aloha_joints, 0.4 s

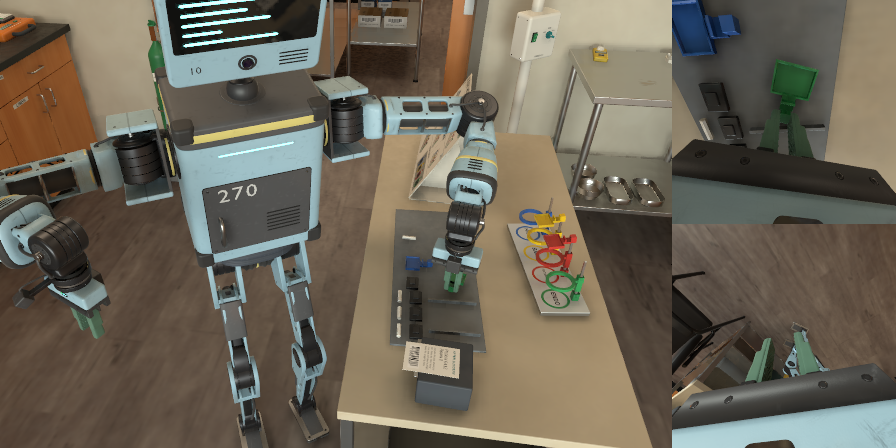R joints 111 84 -92 125 94 -96 -85, 334 -403 205, 0 -2 -100, -80 -59 1, 29. L joints 109 78 -121 117 81 -67 -4, 349 408 39, 0 -2 -100, 70 71 -1, 13. Torso joints 500. Base. Camera 1176 -218 992, -74 28 -60, 36 93 -1
[1.897, 1.360, -2.113, 2.041, 1.405, -1.172, -0.075, 0.12, 1.937, 1.460, -1.605, 2.179, 1.646, -1.675, -1.486, 0.26, 0.500, 0.000, 0.000, 0.000]

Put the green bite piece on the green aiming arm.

[2.001, 1.440, -1.996, 1.971, 1.530, -1.365, 0.026, 0.00, 1.937, 1.459, -1.605, 2.179, 1.646, -1.676, -1.485, 0.26, 0.500, 0.000, 0.000, 0.000]
